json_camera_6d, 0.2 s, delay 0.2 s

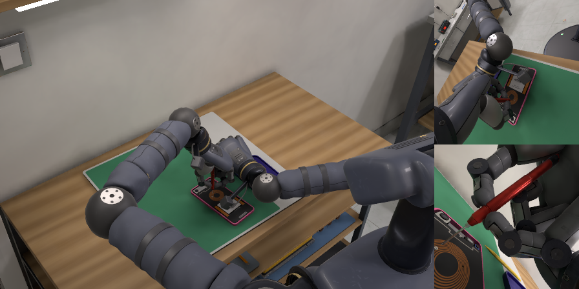R 4 24 1428, -27 -1 96, -50 -85 -15, 0, tips 35 65 102, 21 42 64, 5 40 64, -10 38 59, -22 38 55. L -14 108 1312, -22 73 65, -96 -3 -29, 0, tips 18 -36 107, 18 -57 108, 6 -45 64, -10 -43 56, -22 -42 51. Base. Camera 1796, 2 -75 -66
{"right": {"position": [0.004, 0.024, 1.428], "rotation": [-0.820, 0.525, -0.227, -0.504, -0.851, -0.148], "gripper": 0.000, "thumb": [0.035, 0.065, 0.102], "index": [0.021, 0.042, 0.064], "middle": [0.005, 0.040, 0.064], "ring": [-0.010, 0.038, 0.059], "little": [-0.022, 0.038, 0.055]}, "left": {"position": [-0.014, 0.108, 1.312], "rotation": [0.193, 0.682, -0.706, -0.957, -0.030, -0.290], "gripper": 0.000, "thumb": [0.018, -0.036, 0.107], "index": [0.018, -0.057, 0.108], "middle": [0.006, -0.045, 0.064], "ring": [-0.010, -0.043, 0.056], "little": [-0.022, -0.042, 0.051]}, "base": [0.000, 0.000, 0.000]}

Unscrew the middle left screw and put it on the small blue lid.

{"right": {"position": [0.004, 0.024, 1.428], "rotation": [-0.820, 0.525, -0.227, -0.504, -0.851, -0.148], "gripper": 0.000, "thumb": [0.034, 0.065, 0.102], "index": [0.021, 0.042, 0.065], "middle": [0.005, 0.040, 0.064], "ring": [-0.010, 0.038, 0.059], "little": [-0.022, 0.037, 0.055]}, "left": {"position": [-0.013, 0.109, 1.313], "rotation": [0.202, 0.692, -0.693, -0.952, -0.027, -0.305], "gripper": 0.000, "thumb": [0.019, -0.044, 0.103], "index": [0.019, -0.051, 0.105], "middle": [0.006, -0.045, 0.063], "ring": [-0.010, -0.043, 0.056], "little": [-0.022, -0.042, 0.051]}, "base": [0.000, 0.000, 0.000]}
